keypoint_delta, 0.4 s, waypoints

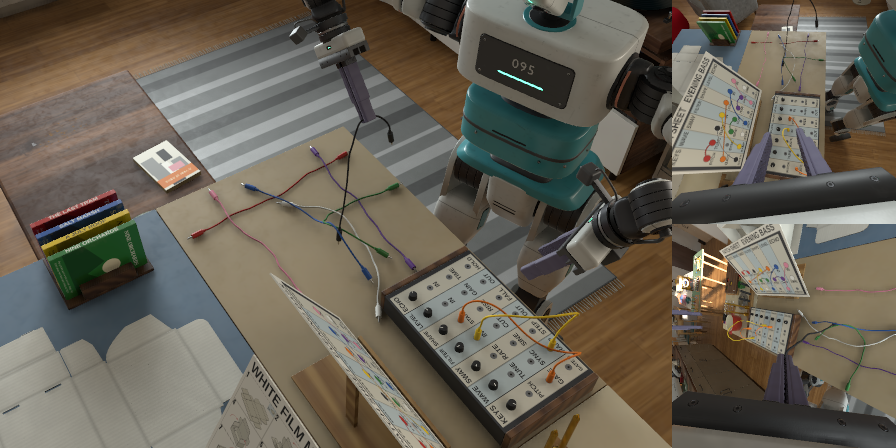R 63 977 1166, 38 75 -54, -45 66 60, 2. L 335 959 774, -38 87 33, 66 0 75, 45. Base. Camera 1325, 0 75 67, 100 0 0

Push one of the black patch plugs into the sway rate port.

R503529496499503503503497498 L500500500500500500500500500 B500500500
